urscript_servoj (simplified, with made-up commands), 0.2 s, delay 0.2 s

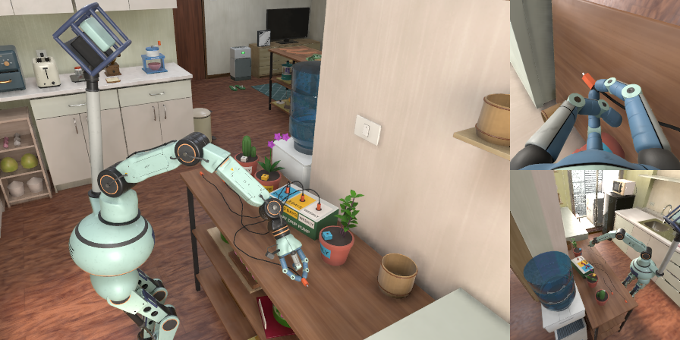R joints 48 51 72 -50 24 -81, 431 -632 70, 11 -68 -73, 26 73 -64, 16, tips 0 28 101, 9 3 144, -9 4 145. Torso joints 284. Base. Camera -182 -1401 1017, 42 77 -48, 88 -48 1
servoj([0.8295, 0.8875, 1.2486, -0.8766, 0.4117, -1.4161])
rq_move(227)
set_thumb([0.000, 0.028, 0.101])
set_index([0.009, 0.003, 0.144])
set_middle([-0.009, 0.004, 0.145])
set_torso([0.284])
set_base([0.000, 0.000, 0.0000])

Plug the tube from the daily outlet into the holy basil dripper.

servoj([0.8312, 0.8360, 1.2204, -0.5612, 0.3806, -1.4420])
rq_move(254)
set_thumb([0.000, 0.028, 0.100])
set_index([0.001, 0.003, 0.141])
set_middle([-0.001, 0.003, 0.141])
set_base([0.000, 0.000, -0.0001])
